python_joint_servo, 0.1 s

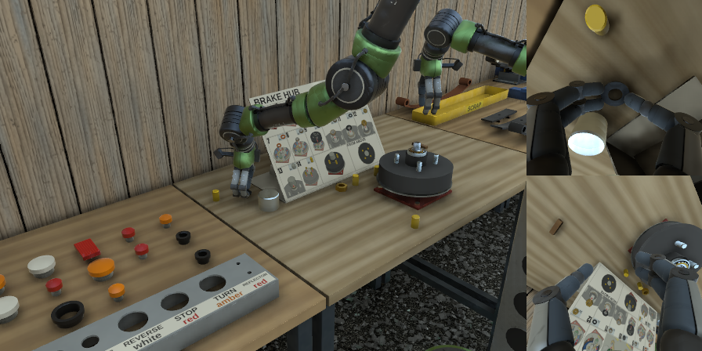R joints -19 -19 126 -32 -84 -127, 379 -179 203, 0 0 -100, -80 60 0, 59, tips 0 -39 145, 12 38 146, -12 37 146. L joints 20 18 54 41 -62 91, 572 338 18, 3 5 -100, 63 -78 -2, 25, tips 0 22 129, 12 -21 131, -12 -20 131. Torso joints 837. Base. Camera -415 961 618, 74 -52 -43, -59 -81 -5
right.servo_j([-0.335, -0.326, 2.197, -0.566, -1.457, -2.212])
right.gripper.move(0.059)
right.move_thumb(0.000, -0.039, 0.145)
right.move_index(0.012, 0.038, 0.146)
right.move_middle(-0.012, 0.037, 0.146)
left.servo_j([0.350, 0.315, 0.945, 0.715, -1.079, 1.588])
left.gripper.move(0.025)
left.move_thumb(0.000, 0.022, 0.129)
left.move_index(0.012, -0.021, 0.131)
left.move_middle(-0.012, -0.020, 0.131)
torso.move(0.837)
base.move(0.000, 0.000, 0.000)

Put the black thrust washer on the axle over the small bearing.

right.servo_j([-0.335, -0.327, 2.198, -0.565, -1.457, -2.212])
right.gripper.move(0.060)
right.move_index(0.012, 0.038, 0.147)
right.move_middle(-0.012, 0.038, 0.146)
left.servo_j([0.392, 0.117, 1.311, 0.584, -1.172, 1.488])
left.gripper.move(0.010)
left.move_thumb(0.000, 0.015, 0.126)
left.move_index(0.012, -0.015, 0.129)
left.move_middle(-0.012, -0.015, 0.128)
